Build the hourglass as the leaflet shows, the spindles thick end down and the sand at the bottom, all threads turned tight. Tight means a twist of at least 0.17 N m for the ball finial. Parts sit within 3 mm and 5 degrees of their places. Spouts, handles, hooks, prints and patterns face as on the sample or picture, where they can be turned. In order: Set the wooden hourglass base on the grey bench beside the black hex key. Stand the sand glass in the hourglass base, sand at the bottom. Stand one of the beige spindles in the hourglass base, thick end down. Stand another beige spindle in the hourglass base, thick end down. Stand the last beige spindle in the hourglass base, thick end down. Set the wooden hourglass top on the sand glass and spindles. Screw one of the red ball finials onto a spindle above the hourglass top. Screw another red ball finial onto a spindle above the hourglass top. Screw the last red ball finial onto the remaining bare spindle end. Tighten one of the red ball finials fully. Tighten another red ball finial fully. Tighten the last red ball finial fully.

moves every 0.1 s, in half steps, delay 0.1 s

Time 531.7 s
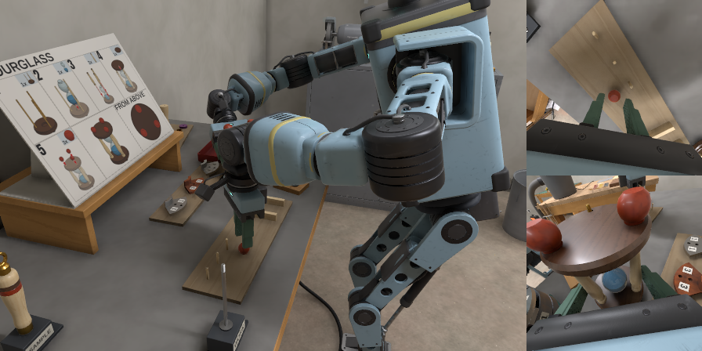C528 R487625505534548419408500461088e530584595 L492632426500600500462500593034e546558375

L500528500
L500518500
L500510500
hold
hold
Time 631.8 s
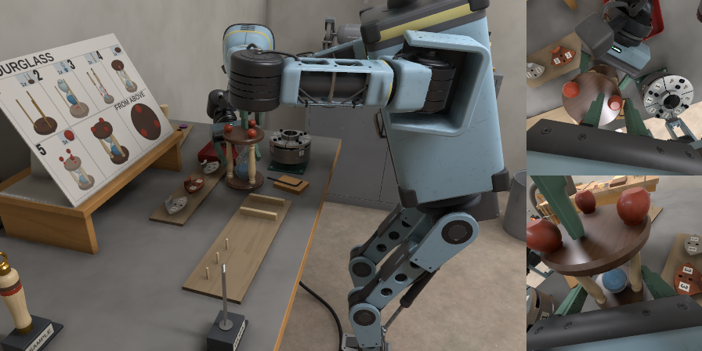C528 R487625505534548419408500461088e529584595 L494601513500600500577500564035e497549436

L500500500500394500500
L499502502500392500500
L499500502501392498500e501490498
L500500500501392498500
L500500500500394500500
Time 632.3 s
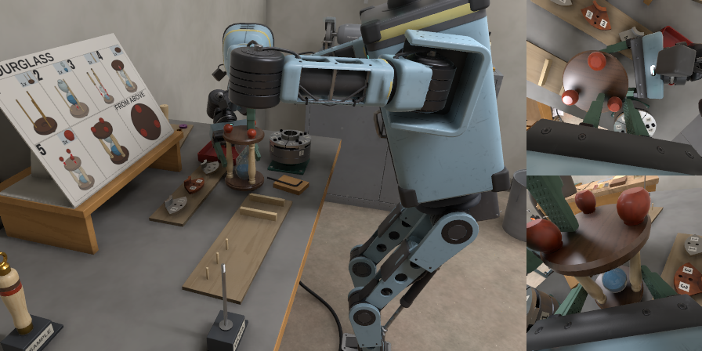C528 R487625505534548419408500461088e530584595 L494601513500600500492500600035e497547436

L502500501500394500500
L500498500500392500500
L500500500501392498500e501490498
L500500500501392498500
L500500500500398500500
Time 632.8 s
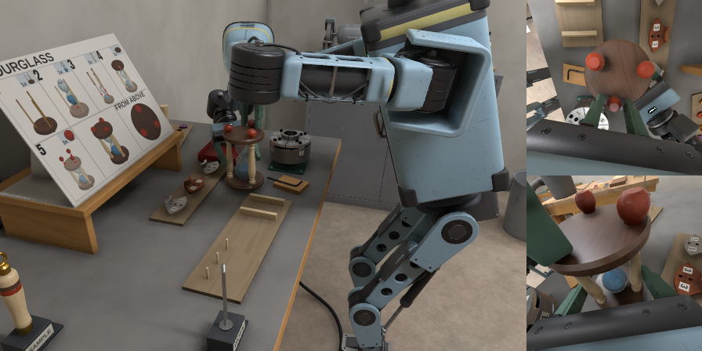C528 R487625505534548419408500461088e530584595 L494601513500600500411500545035e498546436

L500500500500424500500
L500500500500460500465
L500500500500506500500
L500500500500550500500
L500500500500582500500
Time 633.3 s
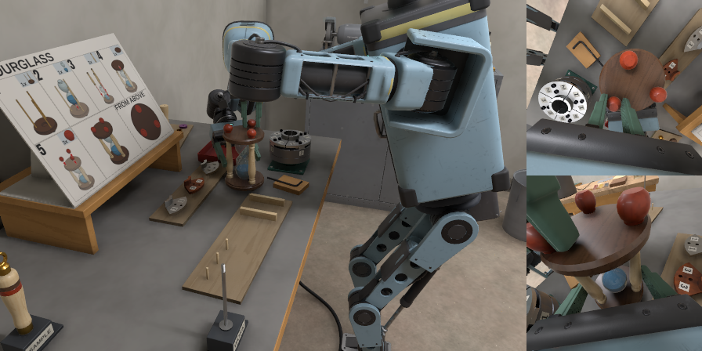C528 R487625505534548419408500461088e530584595 L494601513500600500400500495024e498545436

L500500500500602500500e500500500
L500500500499610502500
L500500500499610502500
L500500500500610500500
L500500500500608500500
